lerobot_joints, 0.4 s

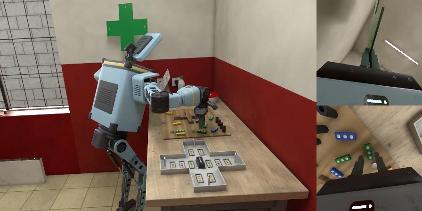R joints 112 126 -91 126 -91 89 69, 188 -572 61, 0 -1 -100, -93 -36 1, 33. L joints 53 -11 25 137 -58 24 131, 345 342 478, 7 3 100, -87 -49 8, 4. Torso joints 442. Base. Camera -855 -1374 635, 62 72 -32, 74 -67 -5
{"right_j1.pos": 112.2, "right_j2.pos": 126.0, "right_j3.pos": -91.5, "right_j4.pos": 125.9, "right_j5.pos": -91.5, "right_j6.pos": 88.7, "right_j7.pos": 68.9, "right_grip.pos": 30, "left_j1.pos": 52.7, "left_j2.pos": -10.7, "left_j3.pos": 24.7, "left_j4.pos": 137.3, "left_j5.pos": -57.6, "left_j6.pos": 24.0, "left_j7.pos": 131.2, "left_grip.pos": 4, "t1.pos": 441.9, "forward.pos": 0.0, "left.pos": 0.0, "turn_left.pos": 0.0}

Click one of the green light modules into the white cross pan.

{"right_j1.pos": 111.1, "right_j2.pos": 125.4, "right_j3.pos": -95.8, "right_j4.pos": 125.5, "right_j5.pos": -94.0, "right_j6.pos": 84.1, "right_j7.pos": 69.8, "right_grip.pos": 30, "left_j1.pos": 52.8, "left_j2.pos": -10.3, "left_j3.pos": 24.6, "left_j4.pos": 137.3, "left_j5.pos": -57.7, "left_j6.pos": 23.8, "left_j7.pos": 131.4, "left_grip.pos": 0, "t1.pos": 442.0, "forward.pos": 0.0, "left.pos": 0.0, "turn_left.pos": 0.0}
